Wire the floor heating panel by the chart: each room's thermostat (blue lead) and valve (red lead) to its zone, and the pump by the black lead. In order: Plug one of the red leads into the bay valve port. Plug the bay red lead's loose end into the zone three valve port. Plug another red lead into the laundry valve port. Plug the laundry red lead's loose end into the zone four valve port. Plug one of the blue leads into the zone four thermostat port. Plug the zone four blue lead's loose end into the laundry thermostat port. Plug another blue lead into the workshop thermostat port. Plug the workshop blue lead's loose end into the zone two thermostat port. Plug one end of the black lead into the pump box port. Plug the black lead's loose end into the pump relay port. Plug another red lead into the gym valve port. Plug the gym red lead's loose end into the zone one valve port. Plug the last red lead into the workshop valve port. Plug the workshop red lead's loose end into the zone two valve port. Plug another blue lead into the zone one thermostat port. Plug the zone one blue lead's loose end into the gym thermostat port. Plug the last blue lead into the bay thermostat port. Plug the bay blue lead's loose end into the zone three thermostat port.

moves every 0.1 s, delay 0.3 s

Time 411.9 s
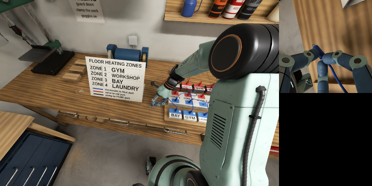C556 R529647331459587473572549549009t500477648i507499640m492498641e555529290

R524458506509470491500
R529464505511472492500t500512497
R536474504513476493500t500517496
R543483503515479494500t500520494
R550491502517480495500t500519492i486495490m515496490
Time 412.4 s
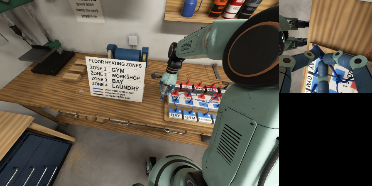C556 R540623334490596472543529586007t500480648i507501640m493500641e552520279

R553495501518482497500t500514492
R554498501518482498500t500507494i486492489m515493489
R553499500518482499500
R552502498518479501500
R549504495517477502500
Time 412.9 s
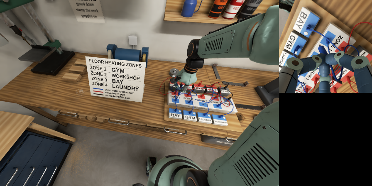C556 R566617336504600501509499600000t500494645i507503641m492503642e556512262

R546506493515475502500
R543508492513474502500
R543509491512472504500
R543510491512470505500
R540513492512472505500
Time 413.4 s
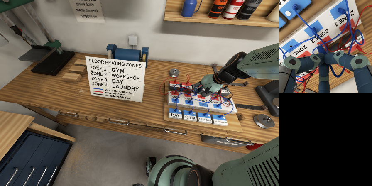C555 R591618335493595530469469590000t500492644i507502641m492501641e562509252

R533516493510476505500
R524521495506482505500
R515525497503488503500
R508526498502494501500
R502522499501498500500
